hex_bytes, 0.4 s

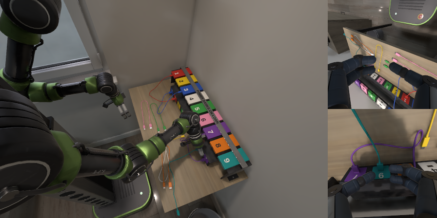R 198 850 337, 21 97 7, -33 0 95, 26, tips 0 -22 130, 12 20 130, -12 21 130. L -193 743 476, 40 82 -42, -28 54 79, 25, tips 0 22 130, 12 -20 130, -12 -21 131. Base. Camera 910, 1 82 58, 100 -1 0

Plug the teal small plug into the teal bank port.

80B8006577FA81781CCC48008008008008008008008008007FD7FF802800800800CCD800800800800800800800800800800800800
